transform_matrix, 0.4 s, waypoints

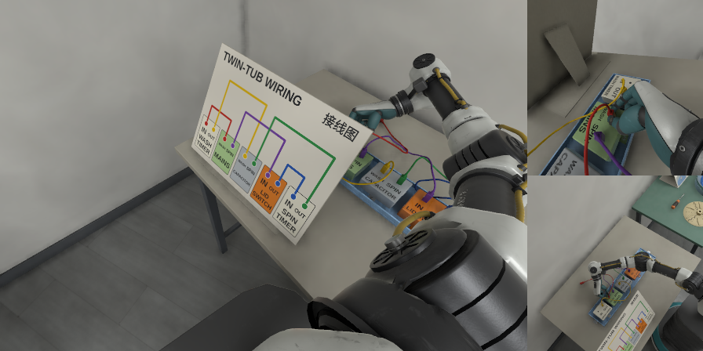R 352 -547 62, -22 67 -71, 96 29 -3, 0, tips 15 37 123, 16 58 126, 7 45 62, -10 43 56, -22 42 51. Base. Camera 82 -48 557, 48 -36 -80, -56 -83 3
matrix: -0.183 0.957 -0.224 0.352 0.685 0.288 0.669 -0.547 0.705 -0.030 -0.709 0.062; gripper: 0.000; thumb: 0.015 0.037 0.123; index: 0.016 0.058 0.126; middle: 0.007 0.045 0.062; ring: -0.010 0.043 0.056; little: -0.022 0.042 0.051
base: 0.000 0.000 0.000

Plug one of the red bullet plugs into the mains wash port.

matrix: -0.113 0.979 -0.169 0.349 0.702 0.199 0.684 -0.547 0.703 -0.041 -0.710 0.056; thumb: 0.020 0.070 0.107; index: 0.024 0.022 0.105; little: -0.021 0.041 0.051
